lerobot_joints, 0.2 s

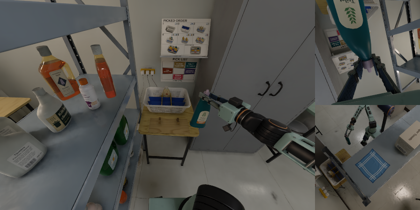R joints 121 73 98 140 31 5 -104, 478 -111 1205, 90 41 -12, -42 91 0, 28. Torso joints 391. Base. Head 0 40. Camera 6 135 1537, 76 0 -65, 0 -100 0
{"j1.pos": 120.5, "j2.pos": 72.8, "j3.pos": 98.2, "j4.pos": 140.0, "j5.pos": 30.9, "j6.pos": 5.1, "j7.pos": -104.1, "grip.pos": 20, "t1.pos": 390.8, "forward.pos": 0.0, "left.pos": 0.0, "turn_left.pos": 0.0, "pan.pos": 0.0, "tilt.pos": 40.2}

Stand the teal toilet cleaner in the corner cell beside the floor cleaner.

{"j1.pos": 120.7, "j2.pos": 72.8, "j3.pos": 98.3, "j4.pos": 140.1, "j5.pos": 30.8, "j6.pos": 5.2, "j7.pos": -104.2, "grip.pos": 1, "t1.pos": 391.0, "forward.pos": 49.8, "left.pos": -0.5, "turn_left.pos": -1.1, "pan.pos": 0.1, "tilt.pos": 40.2}
